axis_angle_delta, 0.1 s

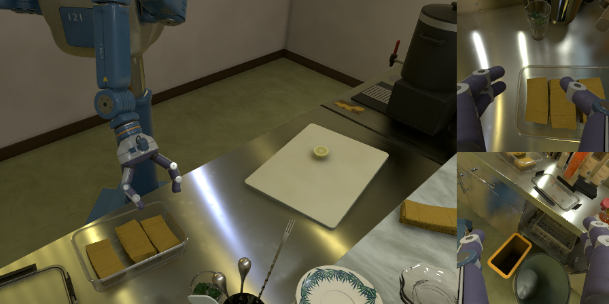R 624 -322 166, 29 81 -52, 94 -12 33, 126, tips 0 -75 146, 12 74 147, -12 74 147. L 624 293 175, 47 49 -73, 62 -78 -12, 73, tips 0 46 145, 12 -45 146, -12 -45 147. Camera 1290 490 816, -80 -5 -60, -9 100 4

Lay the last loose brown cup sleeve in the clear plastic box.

done
